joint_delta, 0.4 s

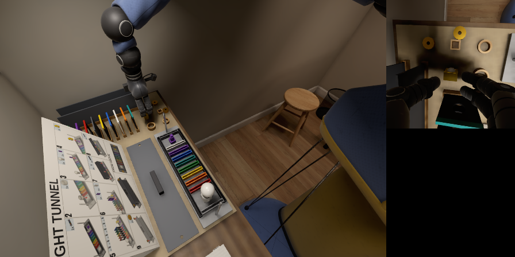R joints 97 62 -118 103 -70 -8 18, 695 -516 86, 4 -10 -99, -38 92 -11, 38, tips 0 -31 177, 15 29 178, -15 30 178. Torso joints 836. Base. Camera 549 94 663, -9 -62 -78, -99 13 1

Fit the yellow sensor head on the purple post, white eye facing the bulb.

R496501500501505495499499t500500500i500500500m500500500 B500500500
